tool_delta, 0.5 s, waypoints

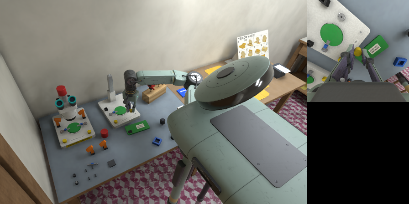R -83 925 892, 0 100 0, 94 0 -33, 20. Base. Camera 1036, 4 69 72, 100 -6 0

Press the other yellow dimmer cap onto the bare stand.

R544510540500501513480 B499500500
